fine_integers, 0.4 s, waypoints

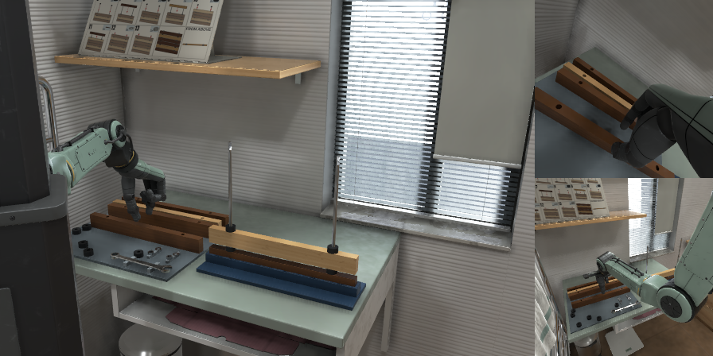R 558 -289 825, -1 0 -100, 66 -75 0, 14, tips 19 32 148, 20 79 150, 8 52 90, -13 49 80. Base. Camera -745 -152 1342, 89 -33 -31, -34 -94 1
55844,-28851,82520,-29389,-11092,92,1430,1945,3235,14838,2039,7939,15007,813,5210,8957,-1342,4856,8010,0,0,0

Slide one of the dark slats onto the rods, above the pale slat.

56028,-28758,79739,-29379,-11148,-46,1439,1959,3188,14829,2022,7908,15003,779,5200,8983,-1340,4865,8020,0,3,-5
